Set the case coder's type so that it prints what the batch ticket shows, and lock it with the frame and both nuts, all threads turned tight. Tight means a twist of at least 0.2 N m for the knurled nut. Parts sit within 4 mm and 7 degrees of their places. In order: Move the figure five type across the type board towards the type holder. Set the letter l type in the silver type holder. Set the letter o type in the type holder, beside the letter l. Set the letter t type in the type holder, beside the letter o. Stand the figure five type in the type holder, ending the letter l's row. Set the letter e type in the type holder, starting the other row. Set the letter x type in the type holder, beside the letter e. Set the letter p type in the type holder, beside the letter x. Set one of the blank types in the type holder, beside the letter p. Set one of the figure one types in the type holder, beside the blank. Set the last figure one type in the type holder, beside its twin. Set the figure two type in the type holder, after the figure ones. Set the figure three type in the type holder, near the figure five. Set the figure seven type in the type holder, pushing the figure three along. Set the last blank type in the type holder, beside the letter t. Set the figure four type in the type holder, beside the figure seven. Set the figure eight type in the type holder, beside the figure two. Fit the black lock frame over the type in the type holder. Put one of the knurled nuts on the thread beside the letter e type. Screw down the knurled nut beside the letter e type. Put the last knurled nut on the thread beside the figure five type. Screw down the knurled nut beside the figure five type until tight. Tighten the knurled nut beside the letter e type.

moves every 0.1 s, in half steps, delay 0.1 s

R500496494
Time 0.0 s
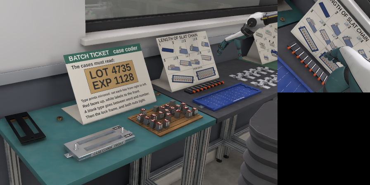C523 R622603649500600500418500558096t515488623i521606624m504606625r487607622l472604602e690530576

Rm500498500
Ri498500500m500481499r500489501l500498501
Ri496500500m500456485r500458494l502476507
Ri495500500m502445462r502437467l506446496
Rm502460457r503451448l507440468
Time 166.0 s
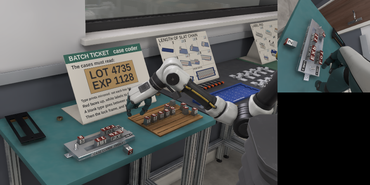C523 R503629519486592536407500464019t515523624i515570625m506543574r490540566l479539560e599617492

hold
hold
B499502501
B495510506
B490522514
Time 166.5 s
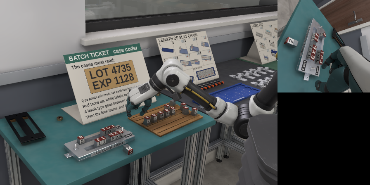C523 R502630519486592536407500463019t515523624i515570625m506543574r490540566l479539560e599618490

R502492490502500501500 B485532520
B482536522
R502494490 B483535521
B487527517
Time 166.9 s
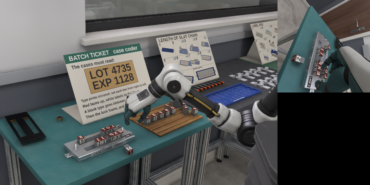C523 R501629497484592536409500458019t515523624i515570625m506543574r490540566l479539560e599618473

B493515509
hold
hold
hold
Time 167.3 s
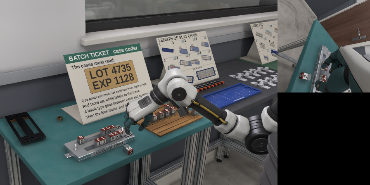C523 R502629489483592535410500456019t515523624i515570625m506543574r490540566l479539560e599617470

hold
hold
hold
hold
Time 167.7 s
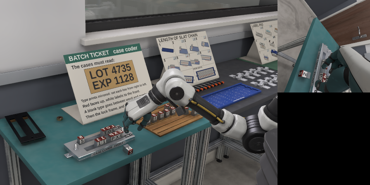C523 R501629489483592535410500456019t515523624i515570625m506543574r490540566l479539560e599618469

hold
hold
hold
R499500497507496503500
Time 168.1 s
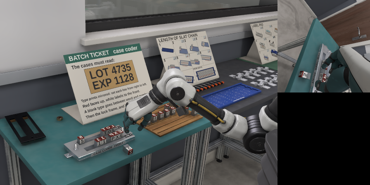C523 R501629490483592535410500456019t515523624i515570625m506543574r490540566l479539560e599618470

R500504496514490508500
R499510497521484511500
R500512500526480515500
R499518502529478519500
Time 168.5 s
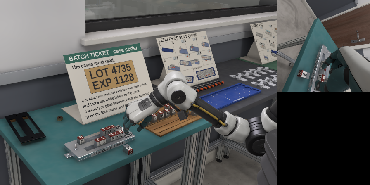C523 R500631490475587543414500450019t515523624i515570625m506543574r490540566l479539560e603619467

R499520502528476520500
R499522502526478520500
R499524502523480518500
R498532499517484516500
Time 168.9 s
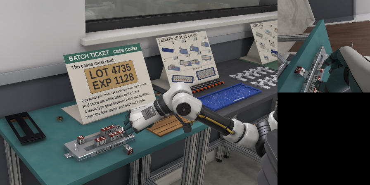C523 R500635491458574552422500437019t515523624i515570625m506543574r490540566l479539560e611621466

R498534499512490512500
R500524500508494508500
R501508498504498502500
hold
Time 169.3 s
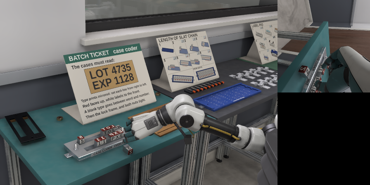C523 R499640491449567555427500432019t515523624i515570625m506543574r490540566l479539560e615622465

R499496497
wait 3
R499498497
hold
hold
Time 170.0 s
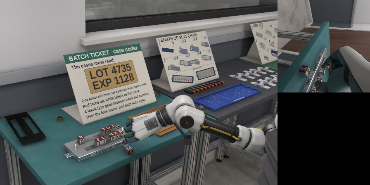C523 R499640491450567555427500432019t515523624i515570625m506543574r490540566l479539560e614622465

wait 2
R500502500
R500506500
R500510500
R501510498
